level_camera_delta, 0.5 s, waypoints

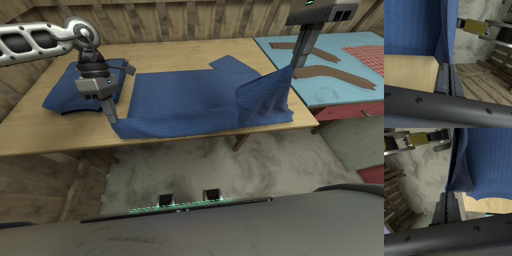R 260 177 307, 5 93 -37, -10 37 92, 2. L -242 315 236, 6 87 -49, 10 -50 -86, 2. Base. Head -6 57. Camera 1212, 0 84 54, 100 0 0

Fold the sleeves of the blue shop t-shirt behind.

R507496451504500501498 L503499479514500501498 B500500500 E500499
